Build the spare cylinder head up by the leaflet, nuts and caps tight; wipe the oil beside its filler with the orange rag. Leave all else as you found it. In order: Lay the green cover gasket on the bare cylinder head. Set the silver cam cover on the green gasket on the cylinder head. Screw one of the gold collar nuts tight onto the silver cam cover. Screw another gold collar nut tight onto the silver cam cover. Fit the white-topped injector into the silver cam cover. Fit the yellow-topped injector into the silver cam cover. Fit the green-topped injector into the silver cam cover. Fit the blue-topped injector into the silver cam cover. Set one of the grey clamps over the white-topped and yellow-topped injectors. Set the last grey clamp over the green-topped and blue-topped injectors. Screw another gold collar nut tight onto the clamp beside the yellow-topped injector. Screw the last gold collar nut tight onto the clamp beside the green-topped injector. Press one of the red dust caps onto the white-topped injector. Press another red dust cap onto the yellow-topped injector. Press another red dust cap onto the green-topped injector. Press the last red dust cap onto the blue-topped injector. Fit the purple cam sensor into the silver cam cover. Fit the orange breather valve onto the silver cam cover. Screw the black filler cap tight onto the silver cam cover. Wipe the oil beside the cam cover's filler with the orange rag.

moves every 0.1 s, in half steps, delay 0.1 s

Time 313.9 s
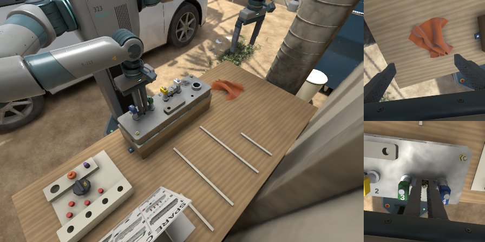C552 R460630360501600500423501436012e389560313 L576614453500600500417500445128e558560535

R496498500500526500500
R496498500500526500500
R496498500500526500500
R496498500500526500500
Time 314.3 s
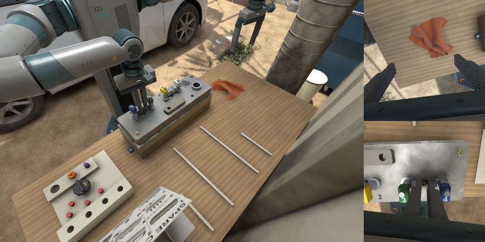C552 R460630360501600500415501447012e389560313 L576614453500600500417500445128e558560535

R496498500500526500500
R496498500500524500500
R496498500500526500500
R496498500500526500500
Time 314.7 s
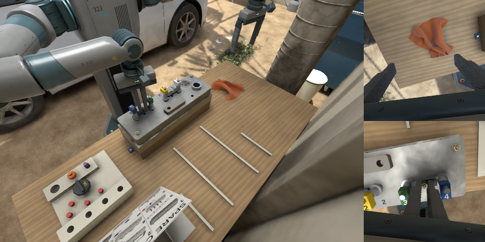C552 R460630360501600500409501459012e389560313 L576614453500600500417500445128e558560535

R496498500500526500500
R496498500500526500500
R496498500500524500500
R496498500500518502500
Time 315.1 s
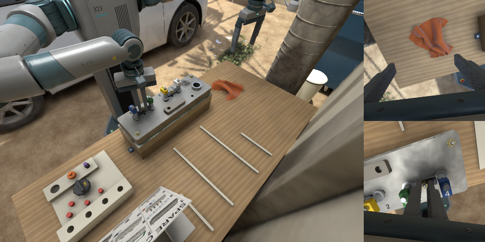C552 R460630360501600500404501472012e389560313 L576614453500600500417500445128e558560535

hold
hold
R498498500500504500500
hold
